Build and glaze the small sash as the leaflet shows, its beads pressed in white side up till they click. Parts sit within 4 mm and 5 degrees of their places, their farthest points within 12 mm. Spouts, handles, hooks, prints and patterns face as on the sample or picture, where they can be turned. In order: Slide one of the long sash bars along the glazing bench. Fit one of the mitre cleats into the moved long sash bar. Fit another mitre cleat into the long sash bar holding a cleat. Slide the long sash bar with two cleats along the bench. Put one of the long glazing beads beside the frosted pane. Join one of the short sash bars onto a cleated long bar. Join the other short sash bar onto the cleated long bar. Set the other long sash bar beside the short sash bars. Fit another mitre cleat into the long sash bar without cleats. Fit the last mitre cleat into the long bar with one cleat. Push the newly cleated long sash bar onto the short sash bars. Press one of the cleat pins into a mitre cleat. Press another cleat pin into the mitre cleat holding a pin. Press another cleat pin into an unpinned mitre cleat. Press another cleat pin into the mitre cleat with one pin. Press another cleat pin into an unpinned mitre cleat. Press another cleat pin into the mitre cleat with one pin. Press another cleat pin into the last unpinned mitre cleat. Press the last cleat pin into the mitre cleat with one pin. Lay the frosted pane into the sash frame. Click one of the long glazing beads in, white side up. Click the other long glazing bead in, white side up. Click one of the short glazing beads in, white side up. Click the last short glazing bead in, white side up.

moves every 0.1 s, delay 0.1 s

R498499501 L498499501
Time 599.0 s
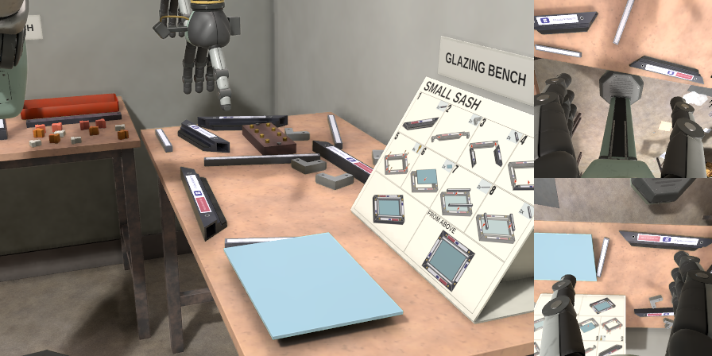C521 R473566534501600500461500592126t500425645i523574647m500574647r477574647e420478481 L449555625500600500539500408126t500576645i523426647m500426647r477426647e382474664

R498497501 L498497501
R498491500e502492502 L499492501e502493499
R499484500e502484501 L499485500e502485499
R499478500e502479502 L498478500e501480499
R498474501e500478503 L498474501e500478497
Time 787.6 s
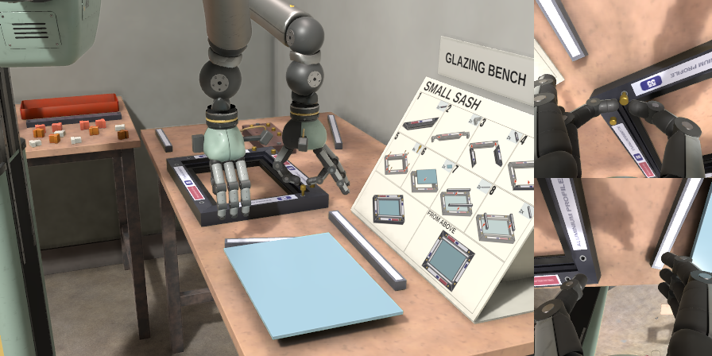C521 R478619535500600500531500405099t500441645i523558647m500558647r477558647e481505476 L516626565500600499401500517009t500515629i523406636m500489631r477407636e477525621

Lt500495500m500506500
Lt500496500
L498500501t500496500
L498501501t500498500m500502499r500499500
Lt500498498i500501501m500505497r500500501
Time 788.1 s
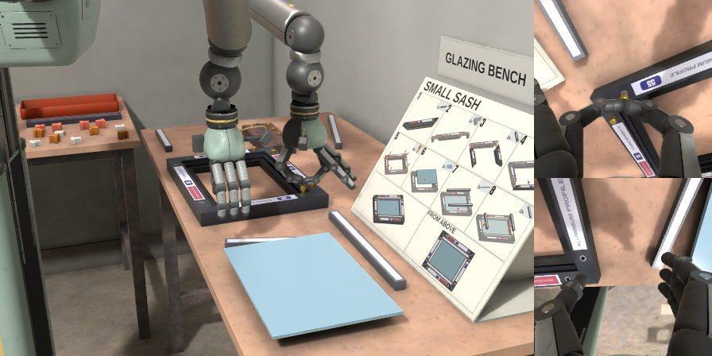C521 R478619535500600500531500405099t500441645i523558647m500558647r477558647e481505476 L516626565500600499401500517000t500509630i523397629m500494632r477397629e477525621

L499502501i500504503r500503503
L498507502i500505504r500506505
L497513503i500504504r500506505
L496520503t500496498i500506504m500507496r500506505
L496526504t500491495i500506504m500515491r500506505
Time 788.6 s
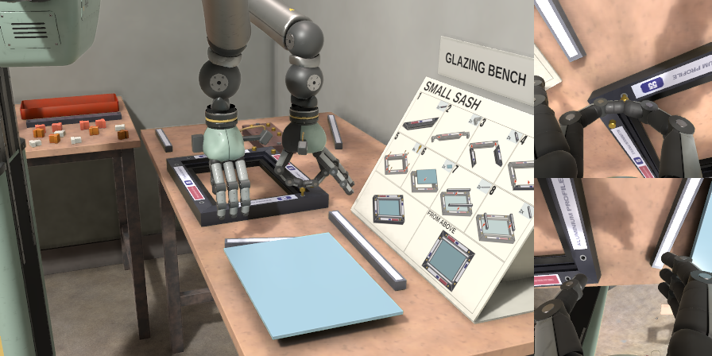C521 R478619535500600500531500405099t500441645i523558647m500558647r477558647e481505476 L516628566500600499401500517000t500509627i523402633m500496629r477403633e477526621

L496526504t500486493i500507505m500522486r500506504
L497523504t500487494i500507504r500505504
L498521504i500507504r500505503
L499521505i500507504m500522489r500505503
L497521507i500506503r500502501
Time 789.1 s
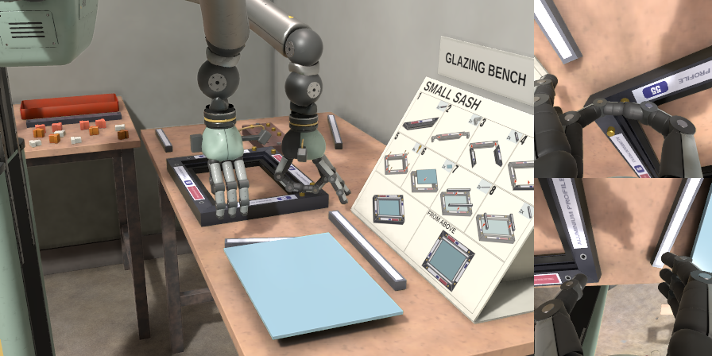C521 R477619535501600500531500405099t500441645i523558647m500558647r477558647e481505476 L516632566500600499401500517000t500508624i523413640m500496625r477411640e476529620

L495521507i500506503
L493521506i500506503r500495497
L492521504
L492521502
L494521500
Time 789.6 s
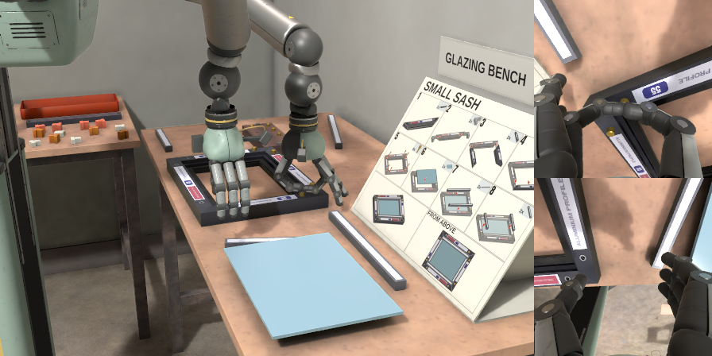C521 R478619535500600500531500405099t500441645i523558647m500558647r477558647e481505476 L516632566500600499401501517000t500508623i523421644m500495625r477412641e476529620

L496521500
L498520501
L497521502
L496518504t500488496m500521490
L497506503t500493499i500494497m500514495r500497497e501499502
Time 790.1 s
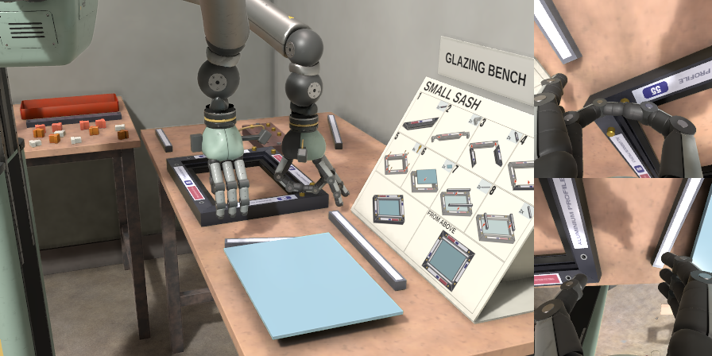C521 R478619535501600500531500405099t500441645i523558647m500558647r477558647e481505476 L516632566500600499401500517000t500508623i523422645m500495625r477411640e476529619

L498493501t500504503i500486492m500499502r500492494
L499487501t500511504i500480487m500487504
L498485501t500511503i500485491m500486503r500486489
L497487501i500491493
L497491501i500494495r500492493
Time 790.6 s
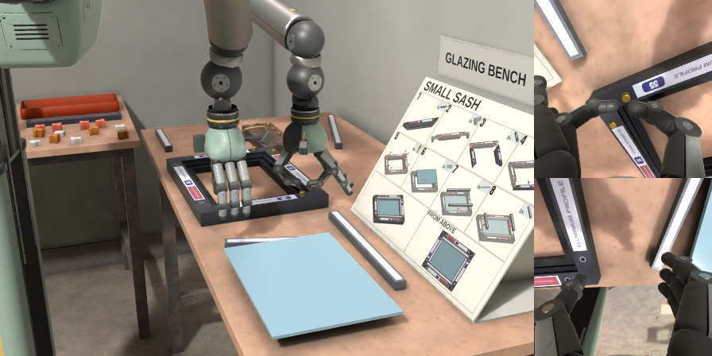C521 R478619535500600500531500405099t500441645i523558647m500558647r477558647e481505475 L516627566500600499401500517014t500516628i523402633m500485630r477402634e477525621

L499495501
hold
hold
hold
hold
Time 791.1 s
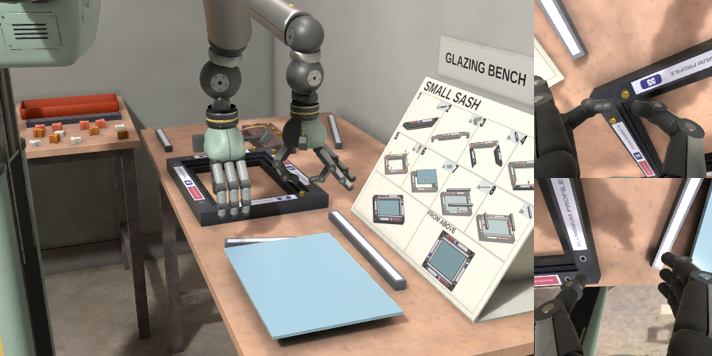C521 R478619535500600500531500405099t500441645i523558647m500558647r477558647e481505475 L516625566500600499401500517020t500520629i523402633m500482630r477399630e477524622

hold
hold
L498500502
hold
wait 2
L498494501
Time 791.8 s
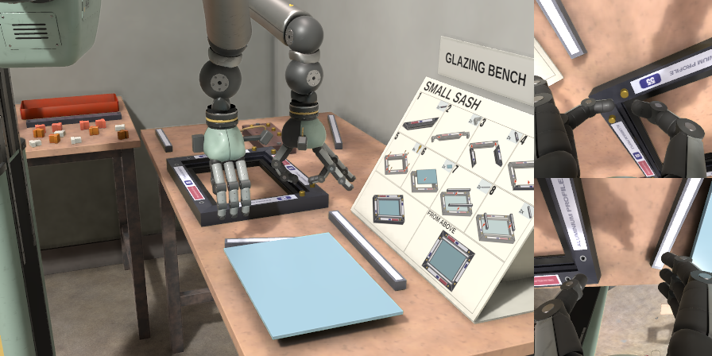C521 R478619535500600500531500405099t500441645i523558647m500558647r477558647e481505476 L516626566500600499401500517020t500520629i523402633m500482630r477399630e477524622

L498490501
L499490501
R498499500 L499492503
R493499495 L498495511
R486500488 L497498521500501500500
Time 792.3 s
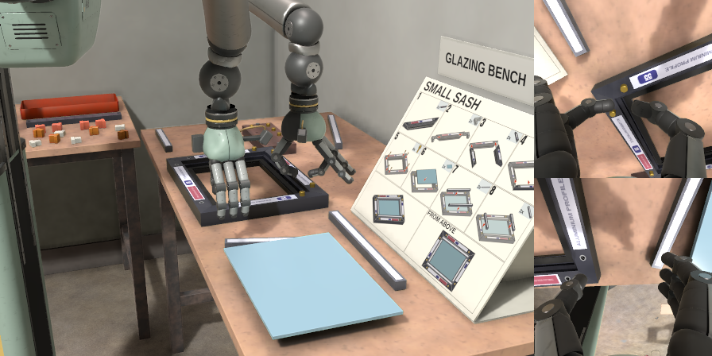C521 R478619535500600500531500405099t500441645i523558647m500558647r477558647e481505475 L516622567500600499401500517020t500520629i523402633m500482630r477399630e478522624

R477500480e488511475 L496499535500503500500
R471499475e483515466 L495498547500504500500
R472499476e482515467 L494498552500504500500
R477499480e483512474 L494498553500504500500
R485500487500500500500e487509481 L494500552500504501500
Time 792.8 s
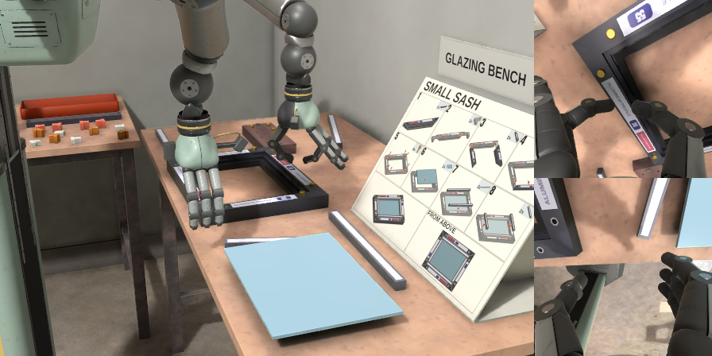C521 R465619523500600500531500405099t500441645i523558647m500558647r477558647e474510462 L514621589500600499403500523020t500520629i523402633m500482630r477399631e477520643

R492499493e492504490 L496498552500504500500
R495500497e497502496 L495499553500504500500
Re501499499 L494499553500504500500
L494498553500504500500
L495499551500504500500e482493532
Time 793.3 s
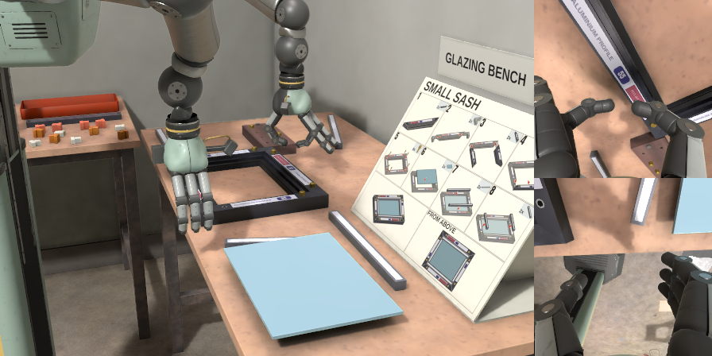C521 R462619520500600500531500405099t500441645i523558647m500558647r477558647e470512456 L512621618500600499405500530020t500520629i523402633m500482630r477399631e469517667

L495499552500504501500e483492528
L495498551500504501500
L495498551500504500500
L494499552500504500500
L494499552500504500500
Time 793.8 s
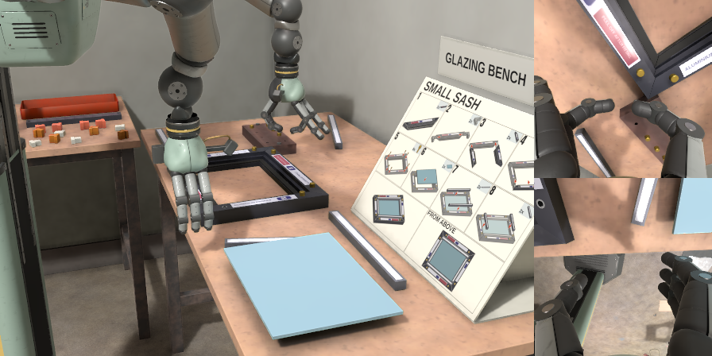C521 R462619520500600500531500405099t500441645i523558647m500558647r477558647e470512457 L510620646500600499407500538020t500520629i523402633m500482630r477399631e458514684

L495498551501504500500e482494519
L495498550501504499500e483494516
L495499547500504500500e484497513
R499499499 L496506541500503500500
R498501499 L496514530500502500500
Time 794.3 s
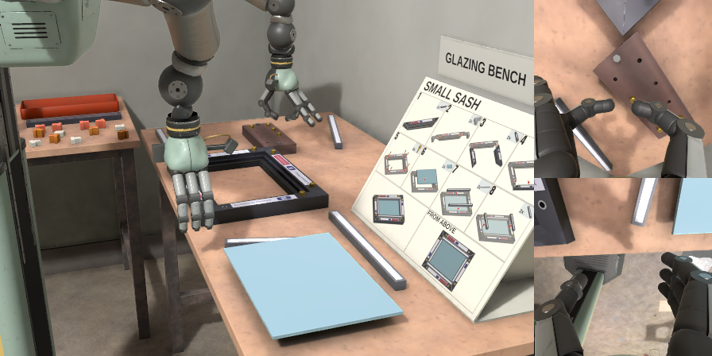C521 R462619520500600500531500405099t500441645i523558647m500558647r477558647e470512457 L507620674500600499411500545020t500520629i523402633m500482630r477399631e447511695

L498514517
L499512506
L499507500
hold
hold
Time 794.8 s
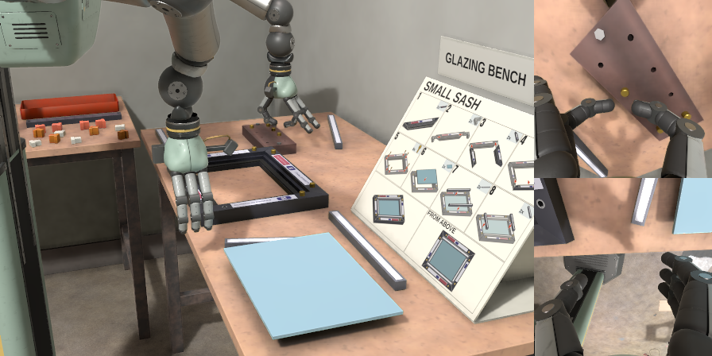C521 R462619520500600500531500405099t500441645i523558647m500558647r477558647e470512456 L507627680500600499411500546020t500520629i523402633m500482630r477399631e446515696

hold
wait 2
R499500500 L500499498
hold
hold
L499499499
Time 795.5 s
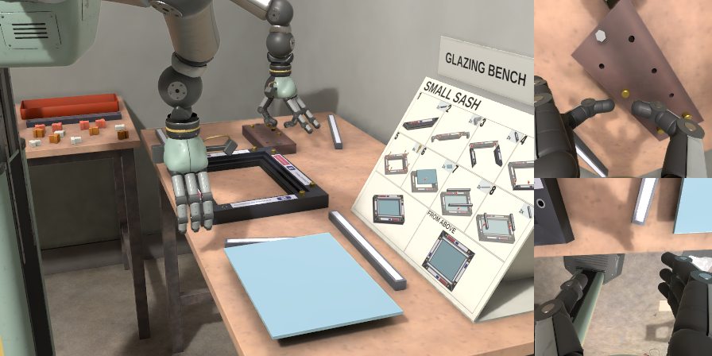C521 R462619520500600500531500405099t500441645i523558647m500558647r477558647e470512457 L507627680500600499411500546020t500520629i523402633m500482630r477399631e446515696

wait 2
L498504499
L497509499
L497511500500501500500
L498510500t500497500m500501500
L499506499t500494500m500505500
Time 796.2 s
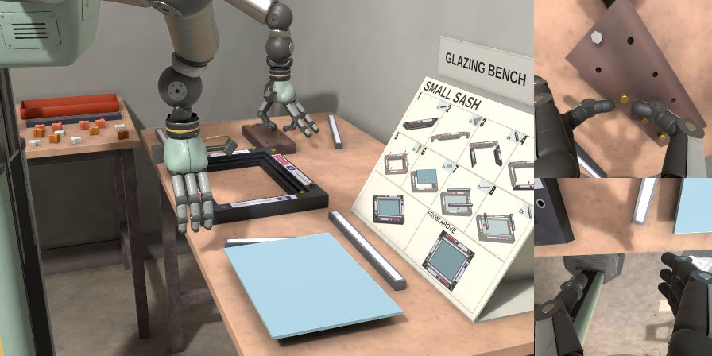C521 R462619520500600500531500405099t500441645i523558647m500558647r477558647e470512457 L506630680500600499411500546020t500520629i523402633m500482630r477399631e446516695

L499502499
Lm500505500
Lt500497500m500505500
Lt500497500m500505500
Lt500497500m500505500
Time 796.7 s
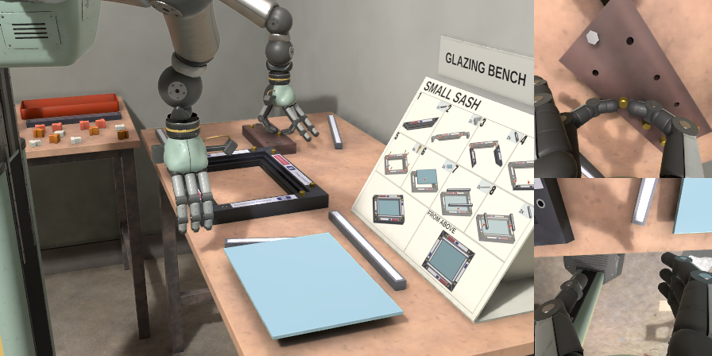C521 R462619520500600500531500405099t500441645i523558647m500558647r477558647e470512457 L506632680500600499412500547008t500514629i523402633m500488631r477399631e446518695

Lt500499499i500497497m500503498r500499499
Lt500498498i500499499m500504497r500501501
L499498500t500496497m500506496r500502502
L499495500i500500499m500506498r500503502
L499491499i500501500m500506497r500503503
L499487499t500495498m500507497r500503502
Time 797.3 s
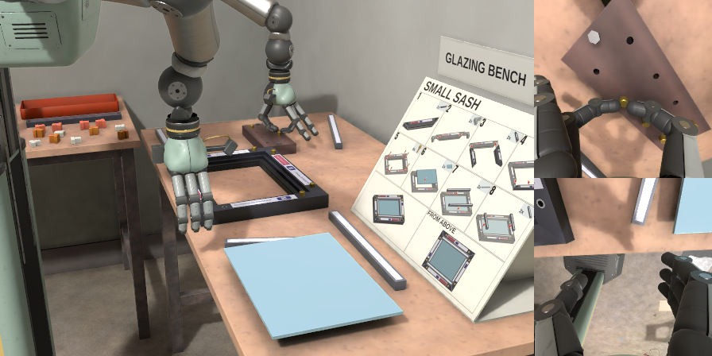C521 R462619520500600500531500405099t500441645i523558647m500558647r477558647e470512457 L506631680500600499412500547006t500513629i523405635m500490631r477402633e446517695

L499484500t500495497i500499500m500508495r500506504
L499483500
L499486500t500494496i500499499m500510494r500507504
L498491498t500493496i500503502m500511494r500507504e503493499
L496495489500501500500i500505504r500507504
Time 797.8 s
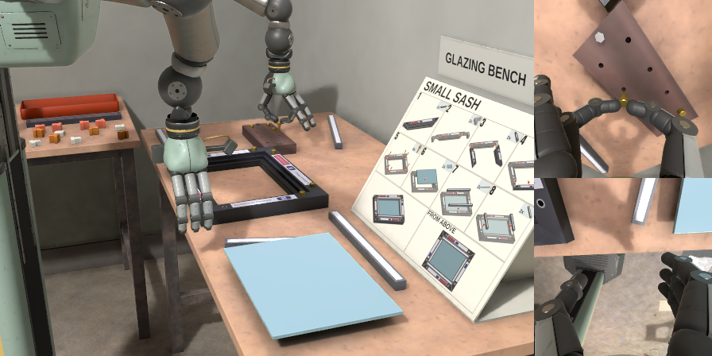C521 R462619520500600500531500405099t500441645i523558647m500558647r477558647e470512457 L506623679500600499412500547006t500513629i523407637m500490631r477411639e444513697

L492498479501502500500t500492495i500506504m500512493r500505503
L487499466501503500500m500513493r500505503
L484499456500505500500i500502501r500505503
L482499452500506500500i500503501r500506503
L481499450500506500500
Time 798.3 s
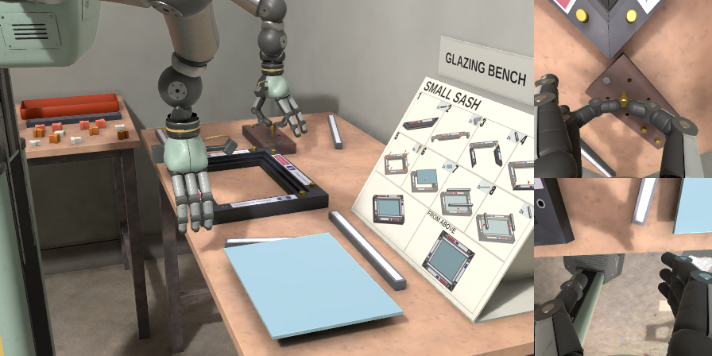C521 R462619520500600500531500405099t500441645i523558647m500558647r477558647e470512457 L501623663500600500415500552005t500513629i523413641m500490631r477418643e445513696

L481499450500505501500i500504502e515501487
L481499450500505501500i500506503e518500484
L482499451500506500500e519502482
L481499451500506500500e520505479
L481499450500505500500i500503501e521505477
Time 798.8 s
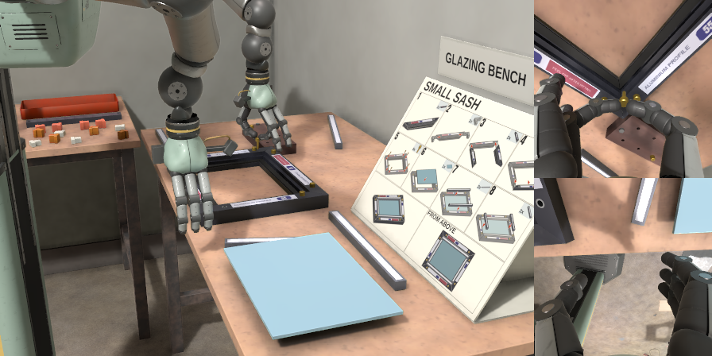C521 R462619520500600500531500405099t500441645i523558647m500558647r477558647e470512457 L491623636500600500421499561005t500513629i523420644m500490631r477421645e453514690

L481499450499505500500e523505472
L481499451500506500500
L482498451500506500500
L481500451500505500500
L482499452500505500500
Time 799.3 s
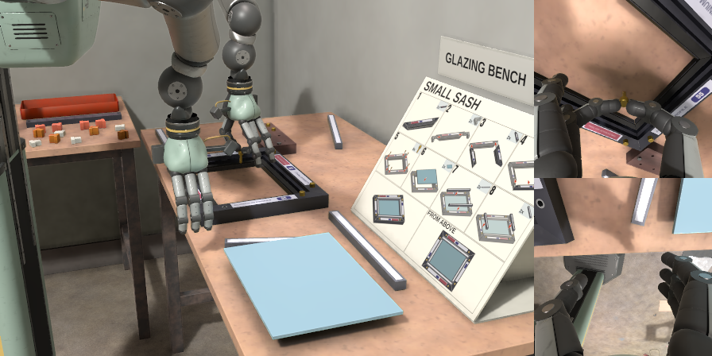C521 R462619520500600500531500405099t500441645i523558647m500558647r477558647e470512457 L481622609499600500427499569005t500513629i523422645m500490631r477421645e465517674

L481499451500506500500e520505457
L481499450499506500500e518503454
L482499451500506500500e517495450
L482499452500505500500e514494447
L482499453500505499500e509501449
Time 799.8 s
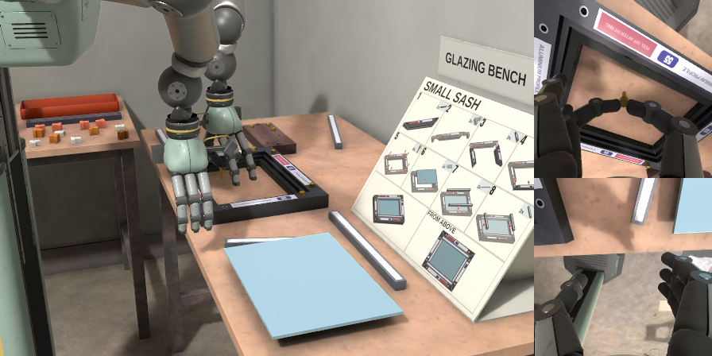C521 R462619520500600500531500405099t500441645i523558647m500558647r477558647e470512457 L470622579499600500436499577005t500513629i523422645m500490631r477421645e477517644

L482499454499505499500e505505453
L485499462499504500500
L488499470500504500500
L492499480
L494499487499501500500
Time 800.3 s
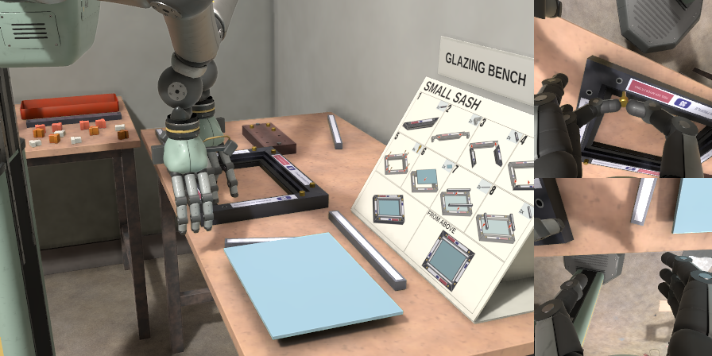C521 R462619520500600500531500405099t500441645i523558647m500558647r477558647e470512457 L463622560500600500442500581005t500513629i523422645m500490631r477421645e478519626

L496499494499501500500
hold
hold
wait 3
L499500502
hold
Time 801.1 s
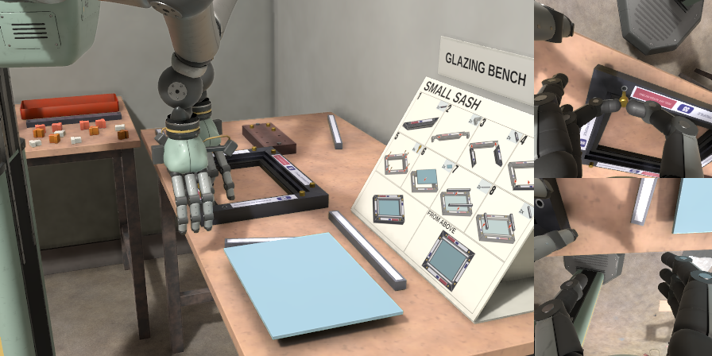C521 R462619520500600500531500405099t500441645i523558647m500558647r477558647e470512457 L462622557500600500442500582005t500513629i523422645m500490631r477421645e478520622

hold
hold
L499500500
L498503500
L498505500
L498505500
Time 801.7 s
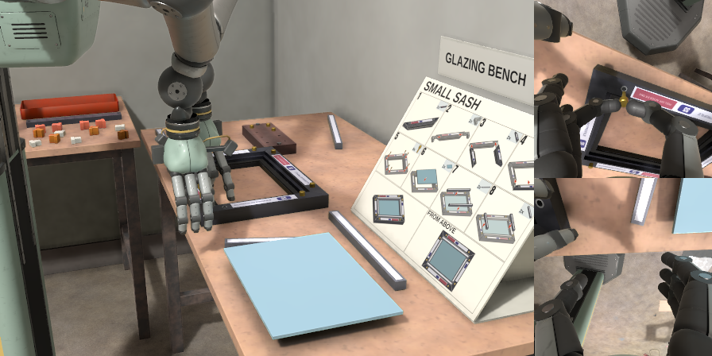C521 R462619520500600500531500405099t500441645i523558647m500558647r477558647e470512457 L462623558500600500442500582005t500513629i523422645m500490631r477421645e478521622

L499504501
L500504502
L501504502
L500503501
L498502501
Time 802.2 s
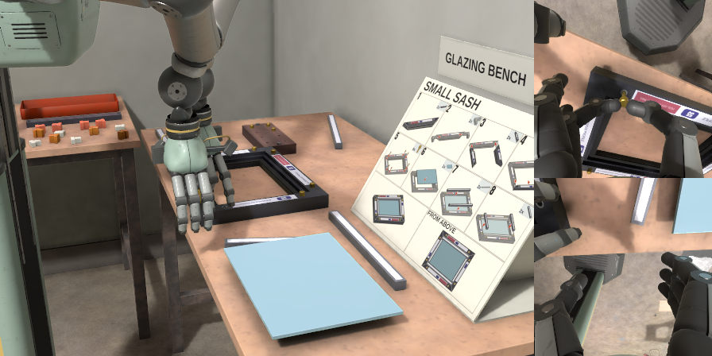C521 R462619520500600500531500405099t500441645i523558647m500558647r477558647e470512457 L462625558500600500442500582005t500513629i523422645m500490631r477421645e478523622

L498503501
hold
L499501501
L499499501
hold
hold
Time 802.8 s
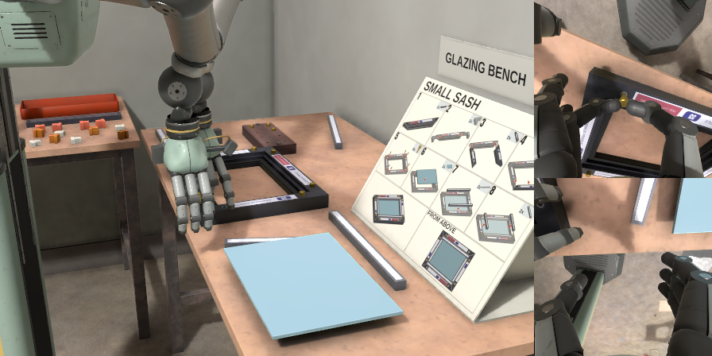C521 R462619520500600500531500405099t500441645i523558647m500558647r477558647e470512457 L462627558500600500442500582005t500513629i523422645m500490631r477421645e478523622

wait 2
Lt500492495m500513491
Lt500494497m500509494
Lt500498499m500503498
L499498501t500501500m500499500
hold
Lt500502500m500499500
Lt500503500i500492496m500496500r500492496
Lt500504500i500486492m500495500r500484491
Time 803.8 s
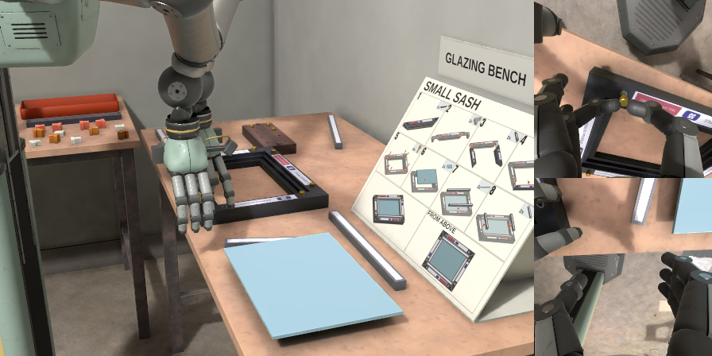C521 R462619520500600500531500405099t500441645i523558647m500558647r477558647e470512457 L462626558500600500442500582008t500514629i523422645m500489631r477421644e478523622

L499497501500500501500t500503500i500486492r500484490
L499494500t500496500i500481487m500504500r500483488
L499495500t500493500
Lm500506500
L499499501t500495499m500506499
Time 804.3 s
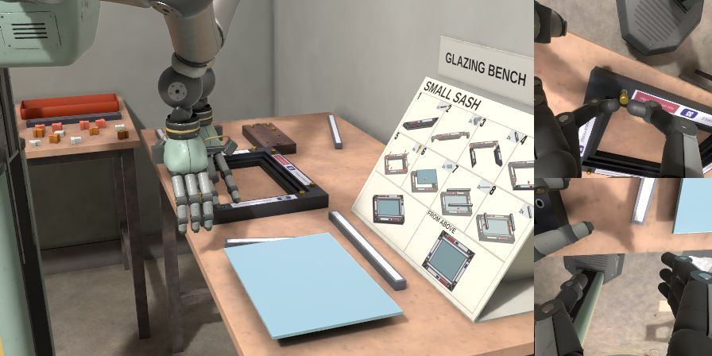C521 R462619520500600500531500405099t500441645i523558647m500558647r477558647e470512457 L462625558499600500442500582006t500513629i523399630m500489631r477399630e478522622

Lt500496500m500506500
L499500501t500496500
Lt500496500
L499501501t500498498i500501501m500505497r500501500
L499503501t500498498i500503503r500503503
